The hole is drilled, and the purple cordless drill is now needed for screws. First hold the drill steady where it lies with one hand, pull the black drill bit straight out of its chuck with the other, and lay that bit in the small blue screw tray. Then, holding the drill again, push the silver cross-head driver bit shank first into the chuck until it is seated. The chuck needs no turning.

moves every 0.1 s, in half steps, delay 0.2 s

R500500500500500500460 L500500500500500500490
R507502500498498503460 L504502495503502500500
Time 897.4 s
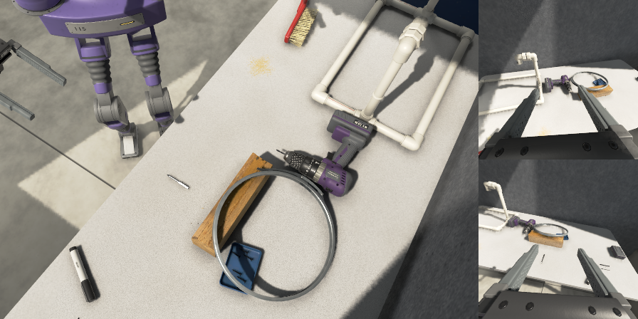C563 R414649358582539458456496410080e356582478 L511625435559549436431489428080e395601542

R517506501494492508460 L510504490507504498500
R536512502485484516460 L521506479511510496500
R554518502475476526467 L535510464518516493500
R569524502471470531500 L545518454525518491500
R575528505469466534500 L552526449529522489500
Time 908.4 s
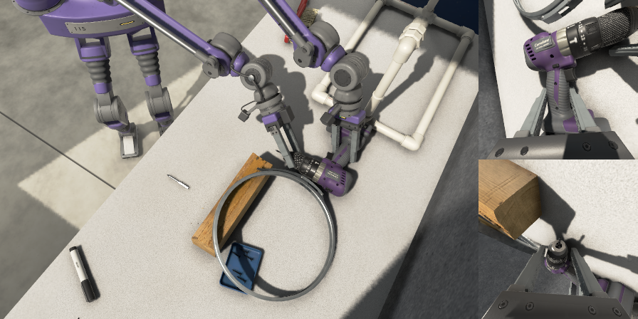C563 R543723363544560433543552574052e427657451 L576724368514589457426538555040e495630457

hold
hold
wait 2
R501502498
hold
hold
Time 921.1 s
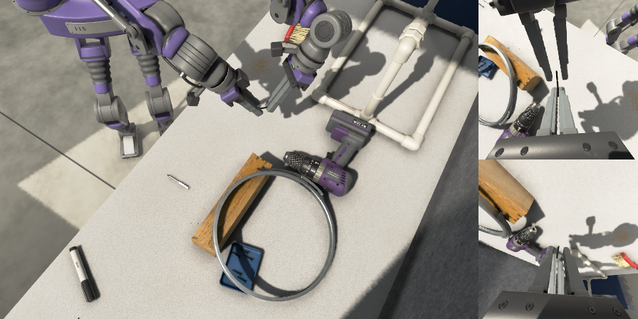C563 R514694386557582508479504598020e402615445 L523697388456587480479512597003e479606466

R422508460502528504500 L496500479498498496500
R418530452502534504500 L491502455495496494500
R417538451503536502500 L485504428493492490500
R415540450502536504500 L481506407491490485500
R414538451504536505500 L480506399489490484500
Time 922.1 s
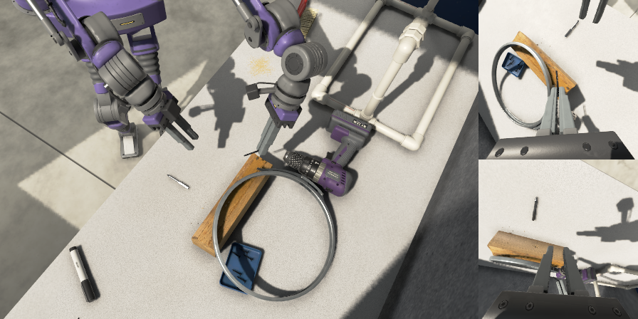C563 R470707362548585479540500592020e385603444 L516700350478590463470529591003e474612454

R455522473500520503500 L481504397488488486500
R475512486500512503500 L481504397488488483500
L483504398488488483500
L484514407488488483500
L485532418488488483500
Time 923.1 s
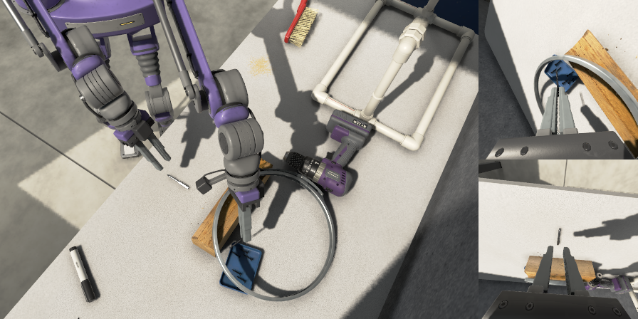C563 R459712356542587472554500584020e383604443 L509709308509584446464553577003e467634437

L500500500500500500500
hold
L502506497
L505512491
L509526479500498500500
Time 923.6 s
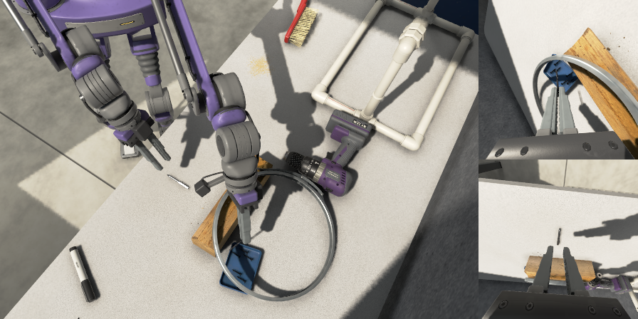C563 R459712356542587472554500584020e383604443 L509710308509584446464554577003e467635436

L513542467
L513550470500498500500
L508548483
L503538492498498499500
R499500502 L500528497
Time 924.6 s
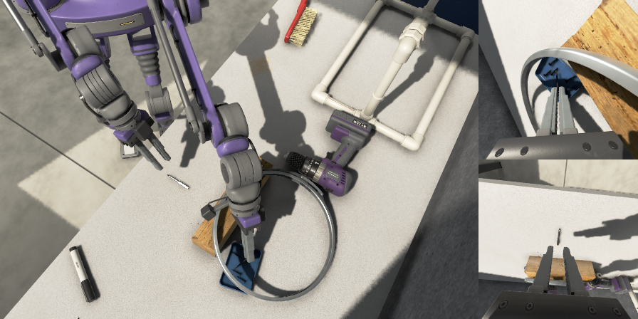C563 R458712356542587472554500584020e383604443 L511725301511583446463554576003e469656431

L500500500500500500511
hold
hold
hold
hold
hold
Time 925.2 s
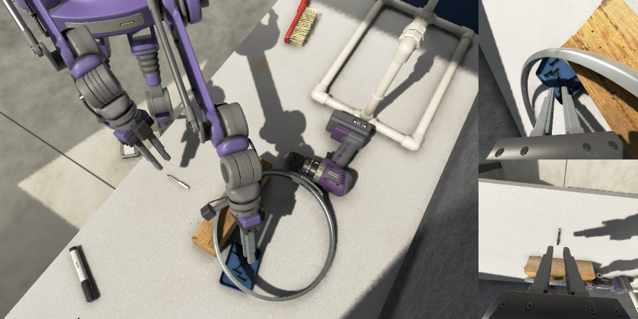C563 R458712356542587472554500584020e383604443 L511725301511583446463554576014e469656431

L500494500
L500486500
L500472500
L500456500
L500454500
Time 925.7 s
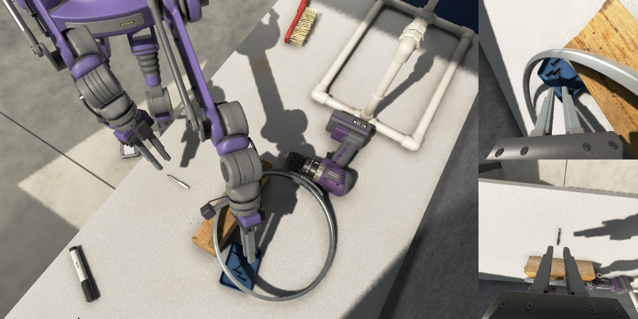C563 R458712356542587472554500584020e383604443 L511721301511583446463554576014e469654431

L500466500
L500480500
hold
hold
hold
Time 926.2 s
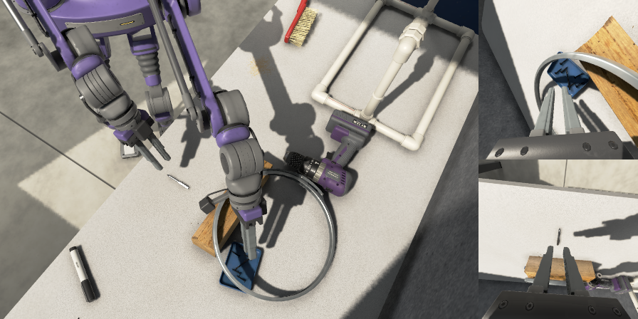C563 R458712356542587472554500584020e383604443 L511714301511583446463554576014e469651432

L508492509502498501540
L519482522500496503540
L534468541500492503540
L546456558502490504540
L555456570502488507532
L563464576502488507500
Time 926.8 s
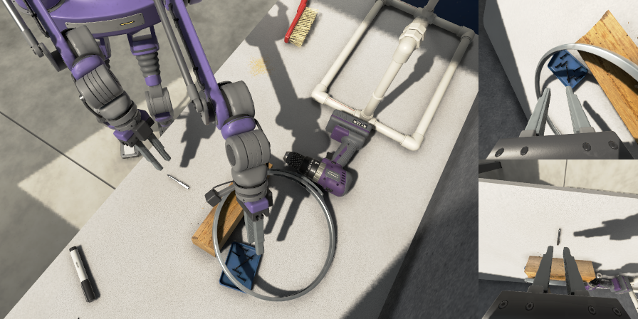C563 R458712356542587472554500584020e383604443 L517709308512584447459553574045e470637437

L565476580502488507500
L565486580502486507500
L566494581504486505500
L566500581504486505500
L568502582504488505500
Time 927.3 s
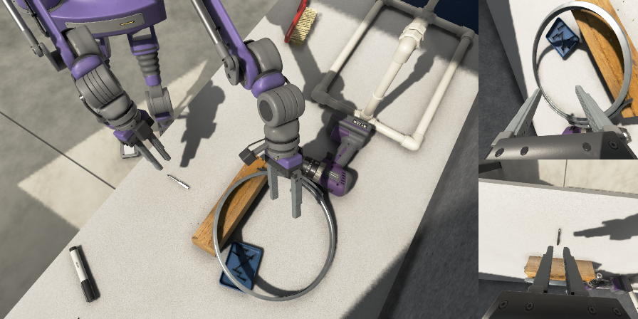C563 R458712356542587472554500584020e383604443 L534701329513586450447549569070e475621448

L567502584504488508500
L566500581502486507500
L566502581504486505500
L566506581504488505500
L566510581504488505500
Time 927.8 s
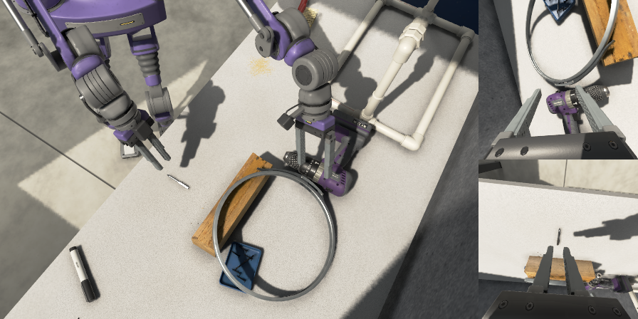C563 R458712356542587472554500584020e383604443 L555702355514588454434543562070e481614457

L563512579502488507500
L558514572502488507500
L543512553502492504500
L526508532502494501500
L512504514
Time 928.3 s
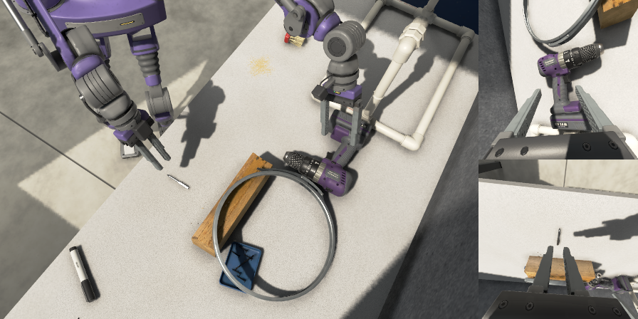C563 R458712356542587472554500584020e383604443 L571705375514589457426538556070e487614464

hold
L500500500
hold
L500502500
L502512494
L504524488
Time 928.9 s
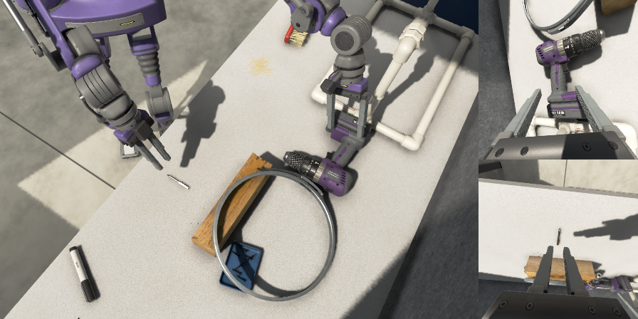C563 R458712356542587472554500584020e383604443 L572705377514589458425538555070e488614464

L507542480
L510556475
L509560472
L508556473
L506542479
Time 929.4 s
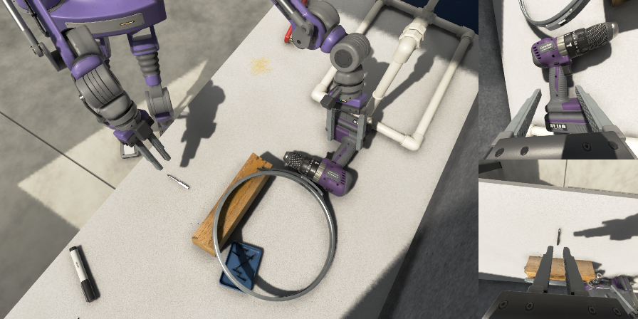C563 R458712356542587472554500584020e383604443 L574717371514589458425538555070e492623459

L505528486
L502514494
hold
hold
R504512498 L500498500500500500460
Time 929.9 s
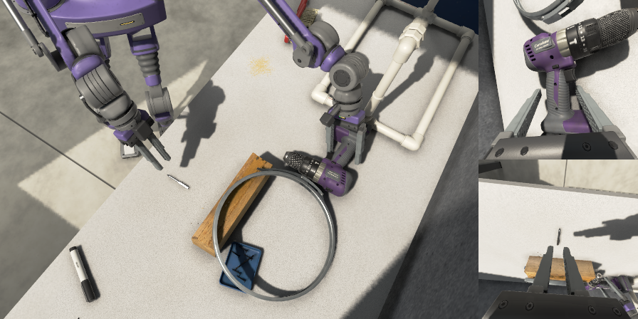C563 R458712356542587472554500584020e383604443 L575724368514589458425538555070e494629457

R505526496 L502498501500500500460
R510544493 L502500501500500500460
R515558491 L500500500500500500460
R517556491 L500500500500500500460
R515542491 L499500502500500500490
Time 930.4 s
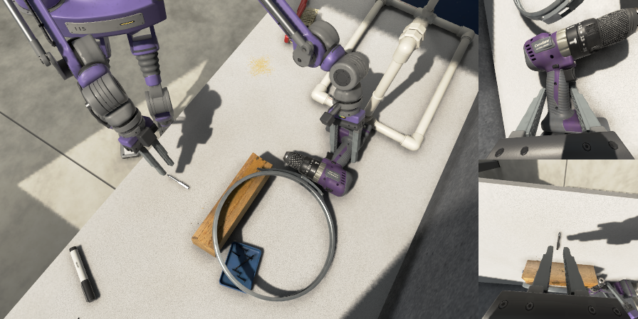C563 R461721354542587472554500584020e386609438 L575724368514589458425538555040e494629457

R510528493 L500504500500500500490
R509518495 L500506500500500500490
R505510496 L500510500
L500512500
hold
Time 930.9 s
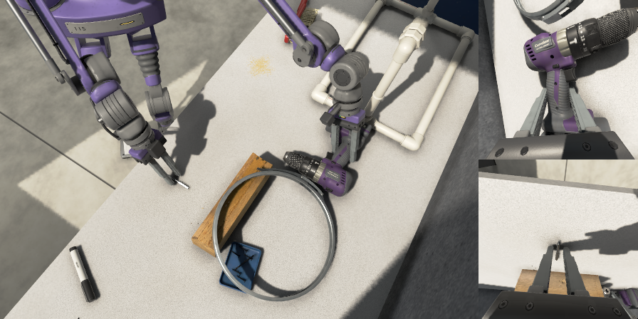C563 R464728353542587472554500584020e390615435 L575724368514589457425538555040e494629457

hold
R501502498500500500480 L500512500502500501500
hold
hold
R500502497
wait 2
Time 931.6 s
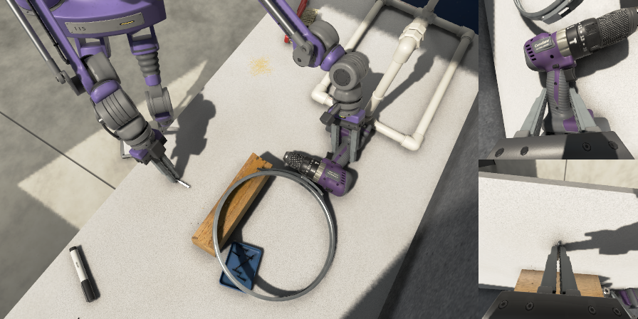C563 R464728353542586472554500584004e390615435 L575724368514589457426538555040e494630457

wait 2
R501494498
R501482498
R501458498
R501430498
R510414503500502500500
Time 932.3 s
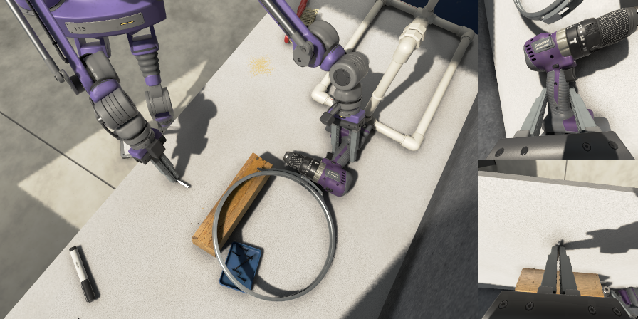C563 R464724353542586472554500584004e388612436 L575724368514589457426538555040e494629457

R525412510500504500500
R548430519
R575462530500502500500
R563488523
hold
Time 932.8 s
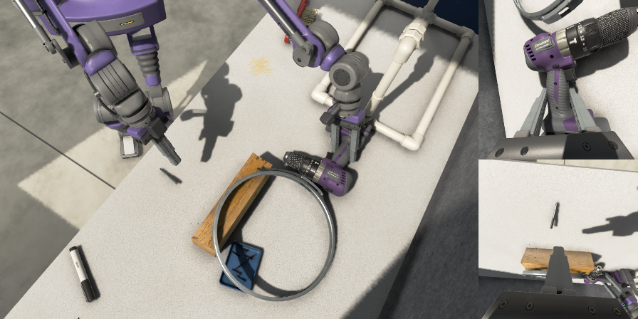C563 R471705356541587472556500583000e388605444 L575724368514589457426538555040e494630457

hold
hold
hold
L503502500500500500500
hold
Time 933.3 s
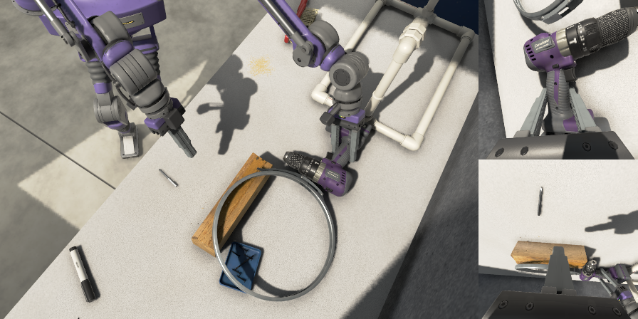C563 R477704358541587472556500583000e389606444 L575724368514589457426538555040e494629457

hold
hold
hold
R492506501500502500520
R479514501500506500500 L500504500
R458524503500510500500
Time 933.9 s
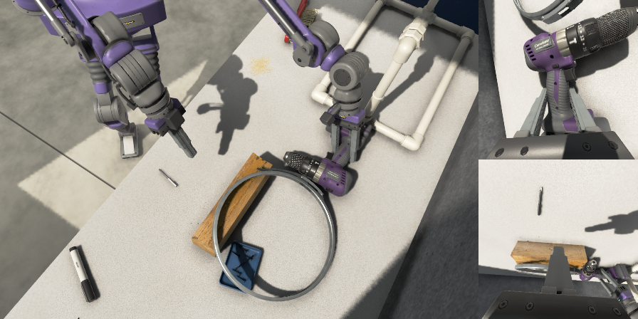C563 R475705358541587471558500582006e389605445 L575724368514589457426538555040e494629457

R439532504500514500500 L500506500
R428538502500518500500
R426544501502520501500 L500508500
R442556496502516501500
R466566492502510501500 L500510500
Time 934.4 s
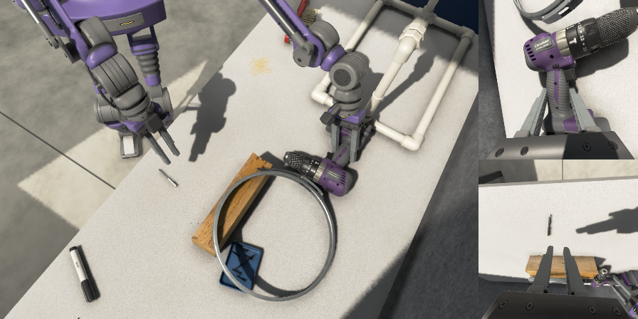C563 R459713359537586466568500573020e384603445 L575724368514589457426538555040e494630457

R491560485502506501500
R508548486 L500512500
R511532489
R509520492 L500514500
R506510495
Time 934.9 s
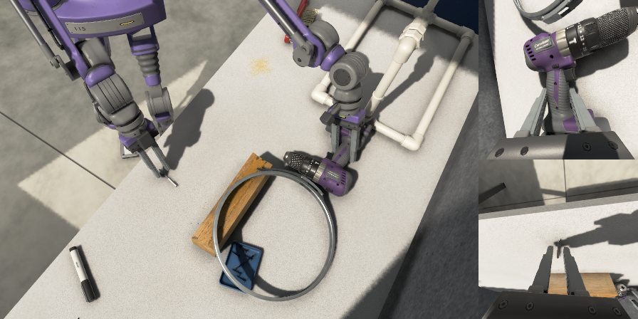C563 R456727356535587464572500569020e388610438 L575724368514589457426539555040e494629457

R504504498
hold
hold
R503502500500500500480
hold
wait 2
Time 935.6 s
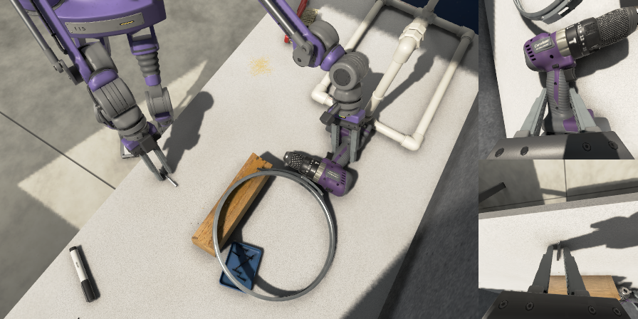C563 R457728355535587464572500569015e389611438 L575724368514589457426539555040e494630457

hold
hold
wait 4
R502494497
R502480497
R501456498
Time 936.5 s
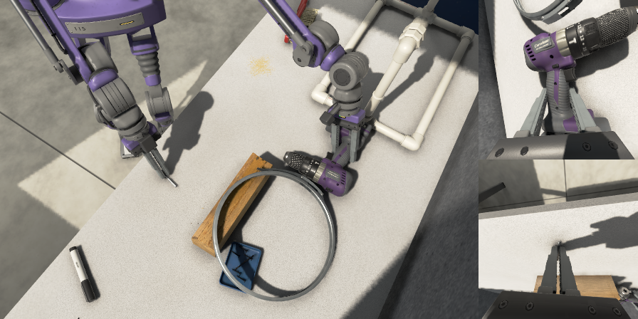C563 R457728355535587464572500569004e388611438 L575724368514589457426539555040e494630457

R502428501500498500500
R514412505500496500500
R533412510500494500500
R558434517
R583466526498496499500
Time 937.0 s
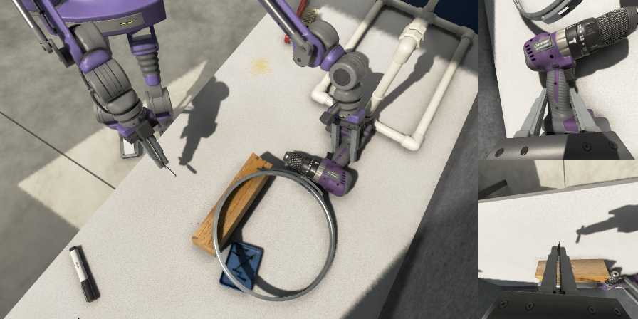C563 R460708357535587466570500571004e384602446 L575724368515589457426539555040e494630457

R598490530498496499500
R601500533500496500500
R601502533500496500500
R603502534500494500500
R603502534
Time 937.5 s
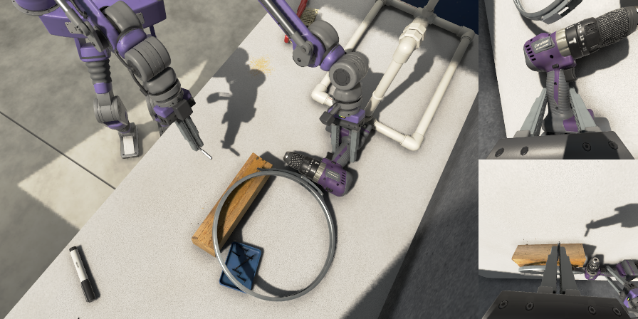C563 R488704366537587467567500574004e394606448 L575724368515589457426539555040e494629457

R601502533500496500500
R600504534500496500500
R600508534501496498500
R585530528501494498500
R555564517498494499500
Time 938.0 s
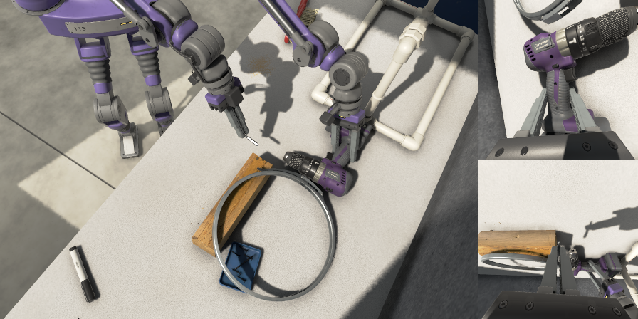C563 R513705375538587469564500577004e408618448 L575724368515589457426539555040e494629457

R532578504498496499500
R525566494
R524544488
R523522487
R516510492
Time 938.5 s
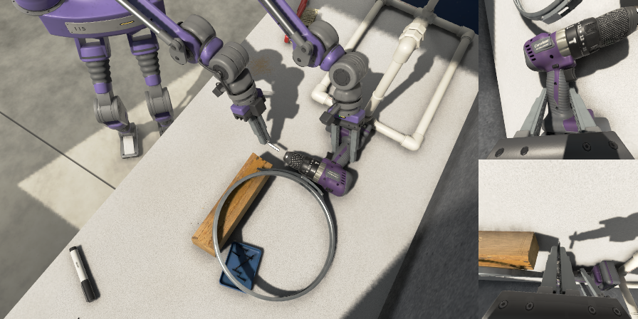C563 R524721376539587469562500579004e417632446 L575724368515589457426539555040e494629457

R508504496
hold
hold
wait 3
R502502497
hold
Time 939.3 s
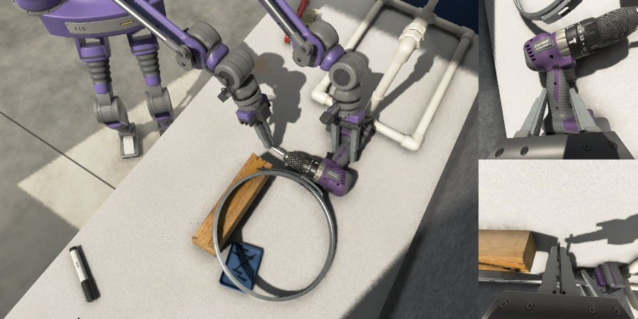C563 R526722375539587469562500579004e418636446 L575724368515589457426539555040e494629457

hold
hold
R504502498
R508502496
R508500496
R507500498500498500500
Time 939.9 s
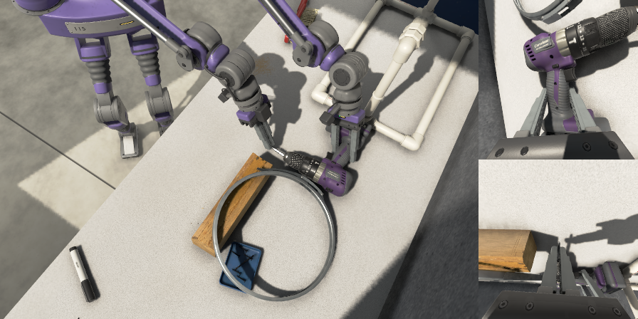C563 R527722374539587470562500579004e419637446 L575724368515589457426539555040e494629457

R508502499
R509502502
R510502503
R509502505
R507502500501494498500
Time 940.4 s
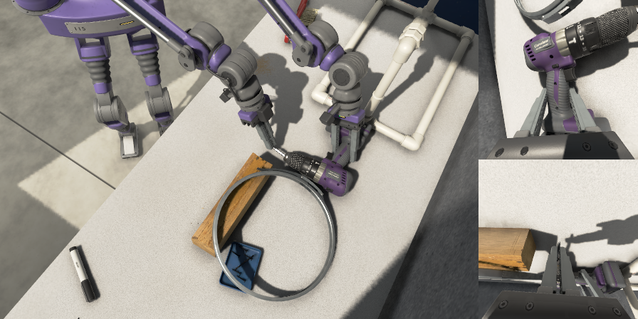C563 R527721374539587470562500579004e419638446 L576724368515589457426539554040e494629457

R504502498501488498500
R502504497500486500500
R502504497500488500500
R501502496500488500500
R501502496500488500500
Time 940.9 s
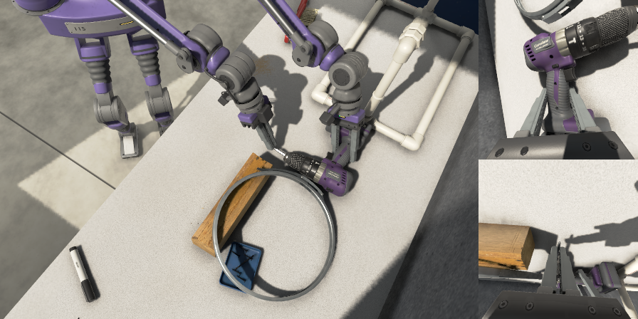C563 R527722374542587473554500584004e418638445 L576724368515589457426539554040e494629457

R501502496502490501500
R501502496502494501500
R504502495500496500500
hold
hold
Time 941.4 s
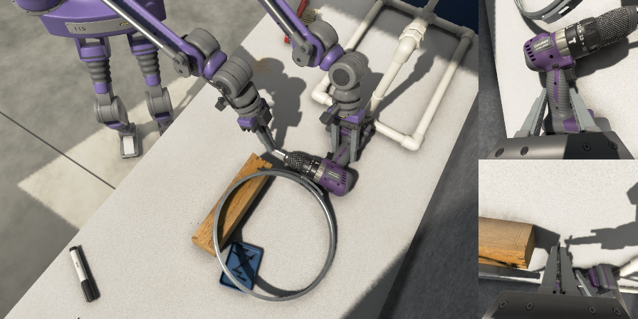C563 R527721373543587476548500588004e418639443 L576724368515589457426539554040e494629457

hold
R510502493
R520502487
R523502487
R520502490
R517502491
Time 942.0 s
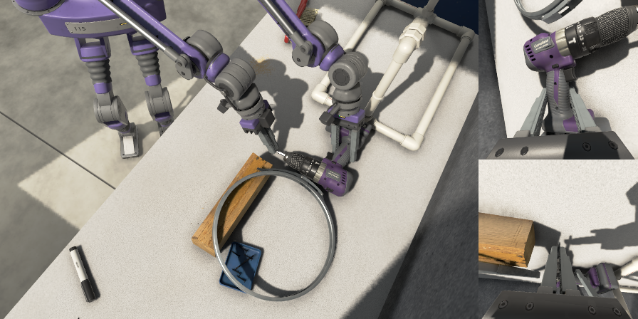C563 R530722371543587477548500588004e420645443 L576724368515589457426539555040e494629457

R513502493 L497514500
R515502494 L494514501
R515502494
L492514501
hold
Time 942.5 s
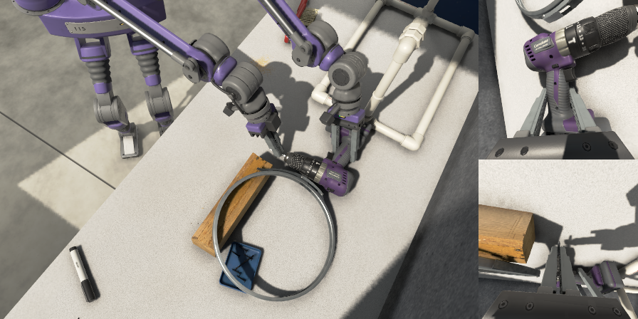C563 R532722369542588477548500588004e422654442 L576724368516589457425540553040e494629457

hold
R513502500499500494540 L493514500
R513502500499500494540 L496514499
R513502500500500497540
R505502496500502500532
